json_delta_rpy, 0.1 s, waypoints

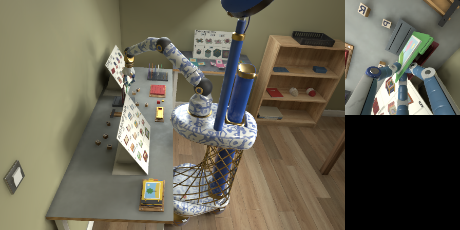R 611 -249 150, 9 1 -100, 98 17 9, 1, tips 0 -11 147, 6 4 145, -5 4 146. Base. Camera 67 1292 1060, 10 -80 -59, -98 -17 7

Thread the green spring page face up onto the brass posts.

{"arm": {"position": {"x": -11.6, "y": 8.1, "z": 10.0}, "rotation": {"roll": 0.7, "pitch": 0.3, "yaw": -0.1}, "grip": 0.09, "thumb": {"thumb_x": 0.0, "thumb_y": 20.0, "thumb_z": -12.0}, "index": {"index_x": -22.0, "index_y": -14.0, "index_z": -17.0}, "middle": {"middle_x": 22.0, "middle_y": -14.0, "middle_z": -18.0}}, "base": {"forward": 0.1, "left": -0.1, "turn_left": 0.0}}
